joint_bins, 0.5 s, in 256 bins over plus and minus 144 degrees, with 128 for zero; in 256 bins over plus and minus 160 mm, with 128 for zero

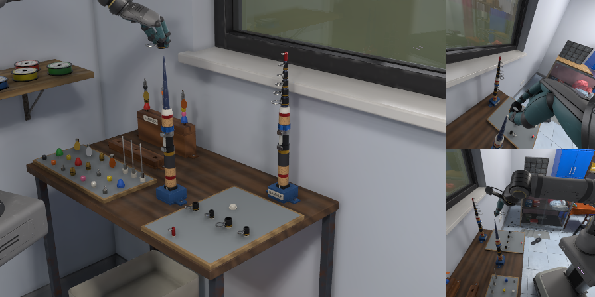R joints -42 39 -71 75 1 61 96, 578 -137 413, 46 -9 -88, -19 -98 0, 8, tips 13 24 104, 13 53 105, 5 37 57. Torso joints 563. Base. Camera -677 -905 748, 83 41 -38, 43 -90 -2

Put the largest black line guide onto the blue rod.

127 128 128 129 128 127 129 0 128 128 128 128 128 128 128 128 128 128 128 128 128
